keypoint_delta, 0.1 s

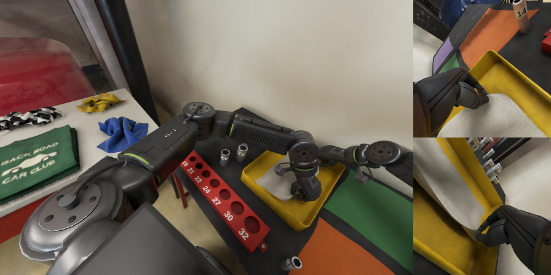R 456 465 329, 19 97 16, -62 0 78, 0, tips 12 34 103, 14 46 105, 6 38 53, -9 36 47, -18 35 43. L 299 466 204, -4 98 19, -61 -17 77, 0, tips 11 -34 104, 14 -46 105, 6 -38 55, -8 -35 49, -18 -35 44. Base. Head 36 44. Camera 508, 0 69 72, 100 0 0

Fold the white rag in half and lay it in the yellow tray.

R501506499500499499500499499t502511496i502488495m500500501r500499500l500500500 L498505502505501494505500494t502495498i501504499m500500500r500500500l500500500
